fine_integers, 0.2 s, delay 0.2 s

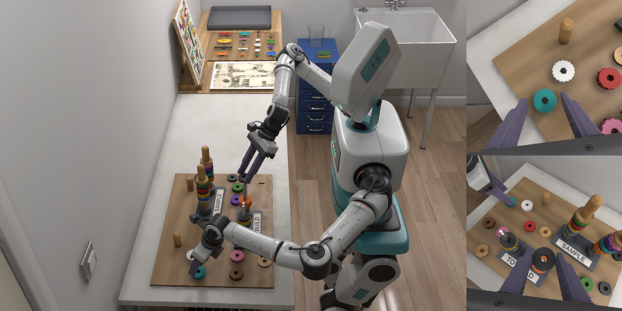R 460 42 233, 45 22 -87, 44 -90 0, 43. L 608 307 62, 33 -18 -93, -49 -87 0, 62. Base. Camera 386 1319 1335, 7 -78 -62, -100 -6 -4
45991,4171,23293,-28486,-6627,-7622,4282,60836,30732,6217,28979,-7570,5616,6250,0,0,0

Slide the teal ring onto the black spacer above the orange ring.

45994,4194,22026,-28489,-6636,-7629,3303,60908,30652,4935,28983,-7568,5598,6250,0,2,-2
